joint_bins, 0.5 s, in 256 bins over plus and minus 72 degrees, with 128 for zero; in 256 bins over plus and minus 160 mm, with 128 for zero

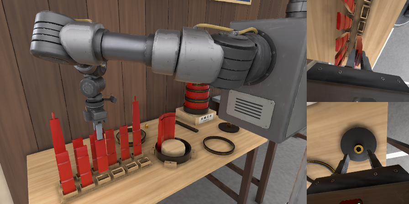R joints 81 49 -124 79 -49 2 -57, 498 -467 76, -1 0 -100, -1 -100 0, 54. L joints 104 53 -124 99 -66 4 -135, 498 429 238, 0 0 -100, -100 0 0, 16. Torso joints 826. Base. Camera -191 620 631, 78 -52 -35, -56 -83 0

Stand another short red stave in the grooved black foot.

129 128 128 129 128 128 128 125 127 112 139 149 123 124 212 21 127 128 128 128
